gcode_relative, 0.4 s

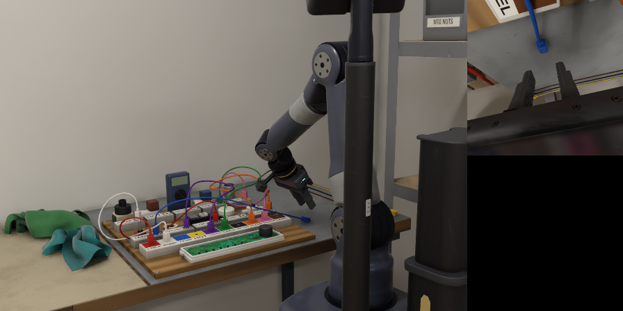R 387 -138 64, -2 -56 -83, 100 -4 0, 34. Base. Camera -724 911 547, 79 -57 -22, -59 -81 -3

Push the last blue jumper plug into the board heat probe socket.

G91 G1 X0.4 Y-0.1 Z-7.1 A0.2 B0.0 C-0.2 S33.8
